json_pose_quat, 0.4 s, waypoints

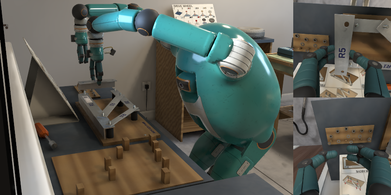R 469 -438 132, 0 0 -100, 2 100 0, 20, tips 0 -19 129, 12 18 130, -12 18 130. L 449 -237 97, -1 -2 -100, 0 100 -2, 33, tips 0 25 145, 12 -24 147, -12 -25 146. Base. Camera 830 1262 504, -36 -88 -30, -93 37 1
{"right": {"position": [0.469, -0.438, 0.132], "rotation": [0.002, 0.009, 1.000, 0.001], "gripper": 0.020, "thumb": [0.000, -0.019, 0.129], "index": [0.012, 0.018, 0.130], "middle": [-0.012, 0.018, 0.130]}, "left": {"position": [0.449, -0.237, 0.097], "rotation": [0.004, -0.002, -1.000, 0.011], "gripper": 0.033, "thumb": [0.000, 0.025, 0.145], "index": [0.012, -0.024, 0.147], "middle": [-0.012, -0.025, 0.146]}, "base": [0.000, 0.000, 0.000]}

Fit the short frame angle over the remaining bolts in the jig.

{"right": {"thumb": [0.000, -0.020, 0.129]}, "left": {"position": [0.449, -0.237, 0.080], "rotation": [0.003, -0.004, -1.000, 0.012], "gripper": 0.018, "thumb": [0.000, 0.009, 0.140], "index": [0.012, -0.011, 0.143], "middle": [-0.012, -0.014, 0.144]}}
